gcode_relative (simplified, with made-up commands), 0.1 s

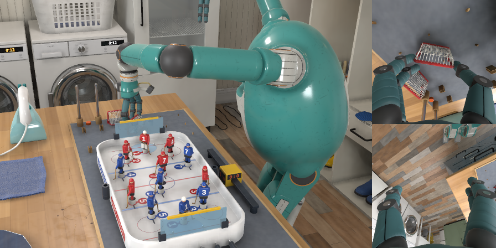R 310 -310 313, 1 0 -100, 0 100 0, 126, tips 0 -75 146, 12 74 147, -12 74 147. L 512 165 48, -1 0 -100, 11 99 0, 68, tips 0 45 146, 12 -44 147, -12 -37 147. Base. Camera 152 1571 718, 11 -90 -43, -99 -13 1

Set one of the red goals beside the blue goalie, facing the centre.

T2 G91 G1 X0.0 Y0.0 Z12.9 A0.0 B0.0 C0.0 S52.6
